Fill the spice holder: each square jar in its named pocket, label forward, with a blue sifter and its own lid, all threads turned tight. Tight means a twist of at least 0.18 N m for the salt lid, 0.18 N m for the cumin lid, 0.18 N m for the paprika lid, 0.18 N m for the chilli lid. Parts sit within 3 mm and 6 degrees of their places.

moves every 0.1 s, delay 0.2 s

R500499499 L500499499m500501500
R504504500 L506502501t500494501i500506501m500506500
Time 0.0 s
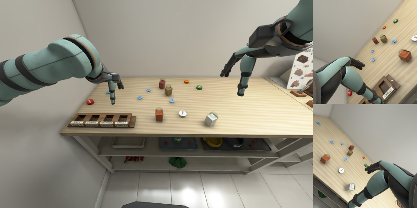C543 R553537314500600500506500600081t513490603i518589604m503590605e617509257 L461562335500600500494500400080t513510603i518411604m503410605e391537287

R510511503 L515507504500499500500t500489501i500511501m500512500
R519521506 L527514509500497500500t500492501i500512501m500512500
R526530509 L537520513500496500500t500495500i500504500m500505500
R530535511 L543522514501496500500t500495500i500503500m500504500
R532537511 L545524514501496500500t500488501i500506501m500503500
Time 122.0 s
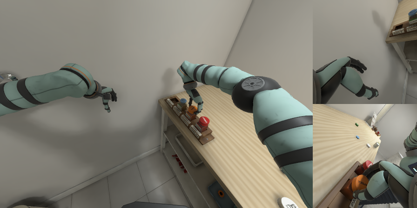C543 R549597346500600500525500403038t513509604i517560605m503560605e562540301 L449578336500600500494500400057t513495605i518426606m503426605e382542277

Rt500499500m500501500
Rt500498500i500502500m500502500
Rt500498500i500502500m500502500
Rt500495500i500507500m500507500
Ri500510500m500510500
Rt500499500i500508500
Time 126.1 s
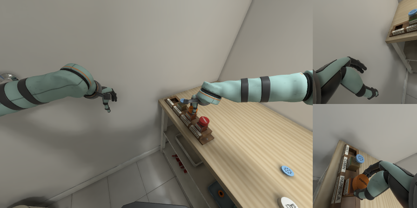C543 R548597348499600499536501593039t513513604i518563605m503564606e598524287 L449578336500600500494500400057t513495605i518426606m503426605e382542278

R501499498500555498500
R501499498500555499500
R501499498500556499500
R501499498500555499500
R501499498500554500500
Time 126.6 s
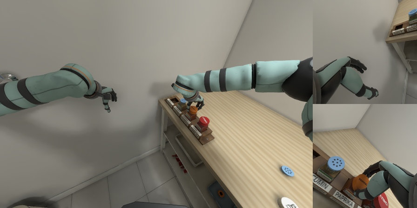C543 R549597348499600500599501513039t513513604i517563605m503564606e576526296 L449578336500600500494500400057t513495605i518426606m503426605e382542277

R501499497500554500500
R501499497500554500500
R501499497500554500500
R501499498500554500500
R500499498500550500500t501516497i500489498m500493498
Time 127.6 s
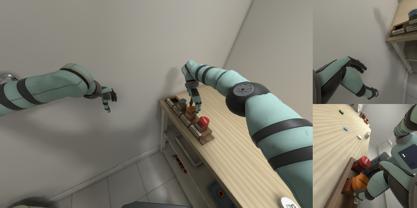C543 R549597347500600500515499401042t512511604i518565606m503566606e560542301 L449578336500600500494500400057t513495605i518426606m503426605e382542277

Rt500495500i500506500m500506500
Rt500495500i500508500m500507500
R501499496i500508499m500505499
Rt500499500i500503500
hold
R501499497500495500500i500498500
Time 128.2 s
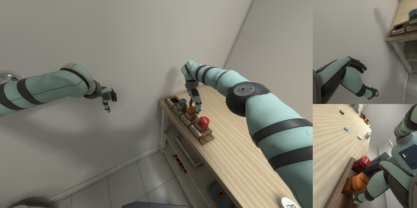C543 R549597347500600500516500401055t512506605i518574605m503573605e560542301 L449578336500600500494500400057t513495605i518426606m503426605e382542277

R501499497500486500500
R501498497501470500500e504492500
R501498498501456500500
R501498498500449500500
R501499498500448500500
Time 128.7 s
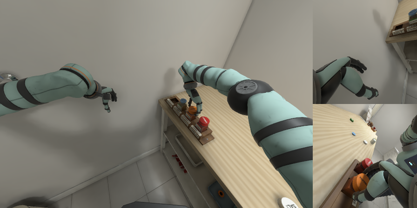C543 R549597347500600500548500412054t512506604i518572605m503573605e562538300 L449578336500600500494500400057t513495605i518426606m503426605e382542277

R501498499500449501500
R501498499500449500500
R500499499500448500500
R500499499500448500500
R500498498500449501500e534493489
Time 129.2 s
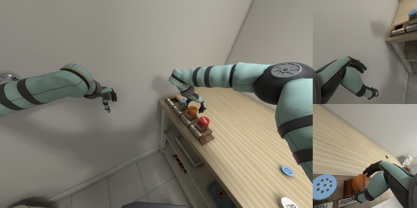C543 R549598348500600500600500495054t512506604i518572605m503573605e574526297 L449578336500600500494500400057t513495605i518426606m503426605e382542277

R500498498500449501500
R501499499500449501500
R501498499500449501500
R501499498500449501500
R501499498500449501500t501503500i500497500m500497500
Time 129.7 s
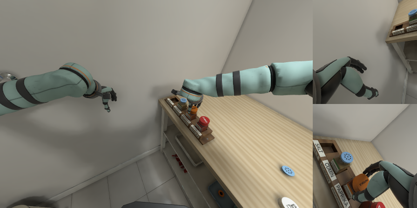C543 R548597347500600500557500582054t512506604i518572605m503573605e594523288 L449578336500600500494500400057t513495605i518426606m503426605e382542277

R501499499500448501500t501505500i500494500m500495500
R501499499500452501500
R501498500500471501500t500505500i500495500m500495500
Rt500504500i500495500m500495500
Rt500504500i500495500m500495500
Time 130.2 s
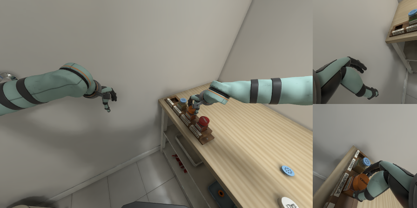C543 R547597347501600500468500595045t513510604i518567605m503569605e608526279 L449578336500600500494500400057t513495605i518426606m503426605e382542277

Rt500499500i500501500m500495500
Rt500503500i500498500m501500500
Rt500512498i500493499m500498499
Rt501520497i500488498m500496499
Rt501521496i499487498m500494499
R501499499500503500500t501524495i499485497m500492498
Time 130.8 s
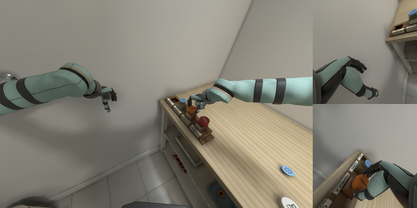C543 R548597347500600500465500594040t513512604i518564605m503565605e609527279 L449578336500600500494500400057t513495605i518426606m503426605e382542277

R501499499500520500500t502531491i499479495m501489497
R501500499500539500500t503532490i499479494
R500500500500547500500t503534489i499476493m501486496
R500499500500548499500
R501499500500548499500
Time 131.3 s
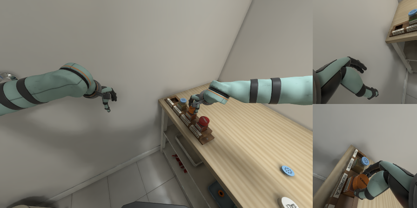C543 R548597347499600499504501600038t513514604i518564605m504565605e602525284 L449578336500600500494500400057t513495605i518426606m503426605e382542277

R502499499501548499500t504534489
R502499499500549499500
R501500499500548499500
R501499498500548499500
R501499498500548500500
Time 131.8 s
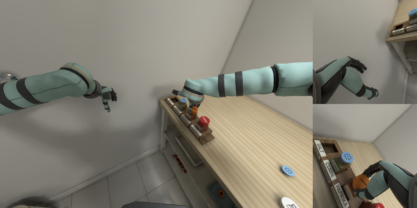C543 R549597348499600500583501556038t513513605i518563605m504564605e583524294 L449578336500600500494500400057t513495605i518426606m503426605e382542277

R501499498500548500500
R501499498500547499500
R501500498500547499500
R501499497500545500500
R500499498500534500500
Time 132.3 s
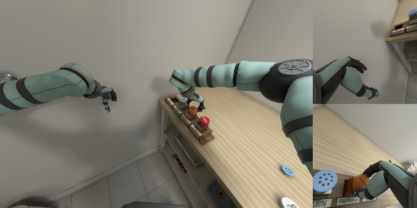C543 R549597347500600500594500467038t513513605i518563605m504564605e567530299 L449578336500600500494500400057t513495605i518426606m503426605e382542277

R501500498500523500500
R501500498500518500500
R501499498500517500500
R501499498500517500500
R501500498500517500500
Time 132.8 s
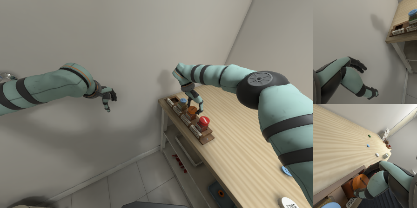C543 R548597347500600500563500422038t513513605i518563605m504564605e562536300 L449578336500600500494500400057t513495605i518426606m503426605e382542277

R501500498500518500500
R501499497500518500500
R500499497500518500500t507534488i499478493m499487496
R500500497500517500500
R500500497501510500500t511534488m499486496
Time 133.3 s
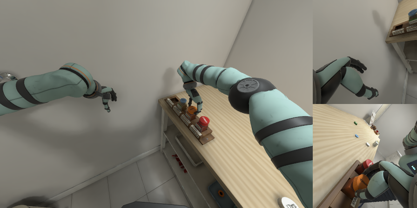C543 R549597347500600500533500406037t508514604i518562605m504565605e560540301 L449578336500600500494500400057t513495605i518426606m503426605e382542277

hold
R499499497500501500500t513534489i498479494
hold
hold
R500499497500500500500t513535488
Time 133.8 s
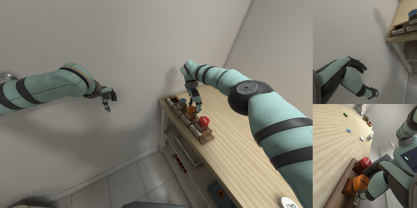C543 R549597347500600500521500402037t508514604i519562605m504565605e560541301 L449578336500600500494500400057t513495605i518426606m503426605e382542277

hold
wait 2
Rt512530491i498481495m500488497
Rt505513498i499492498m500495499
R500499498t500499500i500501500m500501500
R500499498501501501500
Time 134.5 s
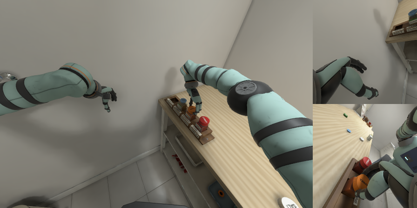C543 R549597347501600500521499402038t510513604i520562605m504565605e560541301 L449578336500600500494500400057t513495605i518426606m503426605e382542277

Rt500498500i500501500m500501500
Rt500498500i500502500m500501500
Rt501495500i500504500m500504500
Rt502492500i498510500m499510500
Rt502494500
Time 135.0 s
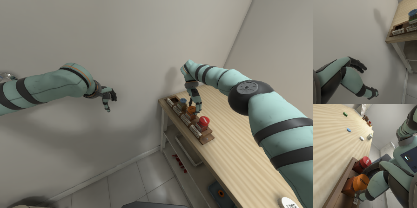C543 R548597347500600500521500402043t509511604i520566605m504568605e561541301 L449578336500600500494500400057t513495605i518426606m503426605e382542277

Rt502497500i498505500m500504500
R501499497t502500500i499500500m500499500
Rm500497500
hold
hold
hold
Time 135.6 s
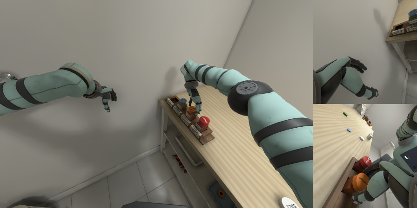C543 R548597347500600500521500402056t513505604i518573605m503573605e561541301 L449578336500600500494500400057t513495605i518426606m503426605e382542277

hold
R502499495
hold
R502498496
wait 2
L507499497500507500500t500502500i500498500m500498500
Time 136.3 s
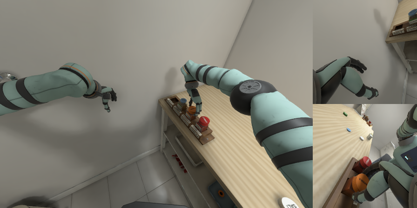C543 R549597347500600500521500402056t513505604i518573605m503573605e562541301 L449578336500600500494500400057t513495605i518426606m503426605e382542277

R501496497 L514500496500515500500
R502485497 L520501495500522500500m500499500
R503475496500497500500 L525502494500528500500
R509475493500486500500 L527502493500530500500
R517480491500476500500 L529502493500531499500
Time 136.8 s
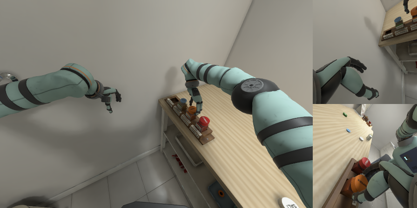C543 R549593346500600500521500402056t513505604i518573605m503573605e563536300 L456579335500600500468500405060t513497605i518424606m503424605e383545279

R520487490499471500500 L529502494500532499500
R522493490499468500500 L529502494500532500500
R522495490500467500500 L529503494501531500500
R521495490500468500500 L529503493501531500500
R521495490500468500500 L528502493500532500500
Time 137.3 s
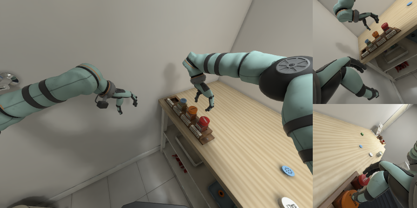C543 R558586343500600500566500425056t513505604i518573605m503573605e575522295 L472581332500600500419500441060t513497605i518424606m503424605e390553287

R521495490500468500500 L528502493500532500500
R521495491500468500500e529490484 L528502494500531500500
R522495491500468500500 L529502494500531500500
R521495491500468500500 L529502493500532500500
R521494491500468500500 L528503493500532500500
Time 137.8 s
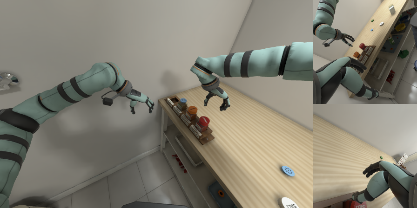C543 R570584338500600500598500479056t513505604i518573605m503573605e592514286 L487583329500600500400500499060t513497605i518424606m503424605e406559298

R521495491500468500500 L528503493501531500500
R520495491500468500500 L528502494501531500500
R520495490500468500500 L527502494500531500500
R521495491500468500500 L527502493500531500500
R521495491500468500500 L526502493501530500500
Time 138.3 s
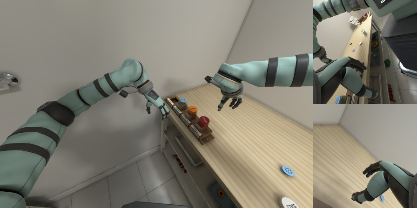C543 R581582334500600500591500542056t513505604i518573605m503573605e610512269 L503585326500600500418500557060t513497605i518424606m503424605e428560306

R520495491500468500500 L525502494501528500500
R520495491500468500500 L519501495500522500500
R520495491500468500500 L512500496500515500500
R518494491500469500500 L505500498501508500500
R517494491500471500500 L500499499
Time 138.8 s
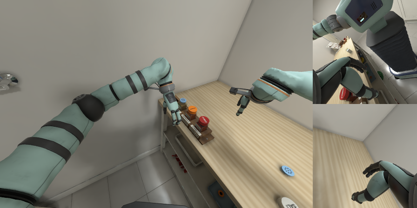C543 R593580329500600500549500587056t513505604i518573605m503573605e625518247 L516587323500600499457501590060t513497605i518424606m503424605e449556308

R513495493501477501500
R509496496501484501500
R505498498500492500500
hold
hold
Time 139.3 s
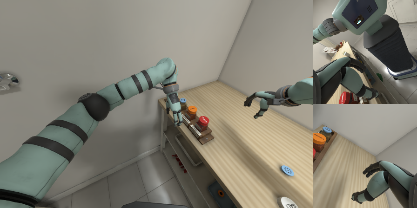C543 R601578327500600501507499600056t513505604i518573605m503573605e630523236 L517587324500600500461500592060t513497605i518424606m503424605e451555308

hold
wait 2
R498498499 L498499498
R497498500 L497499498
R497498500 L497498499
hold
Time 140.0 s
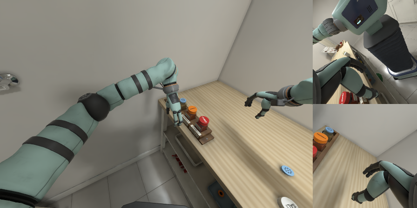C543 R601578327500600500507500600056t513505604i518573605m503573605e630522236 L517587323500600500460500592060t513497605i518424606m503424605e450556308

hold
hold
B499500497
B497499487
B494497472
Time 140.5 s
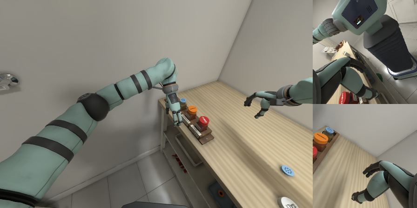C543 R601578327500600500507500600056t513505604i518573605m503573605e630522236 L516587323500600500460500592060t513497605i518424606m503424605e450555307

B491496459
B488495448
B486495439
B485494432
B485494429
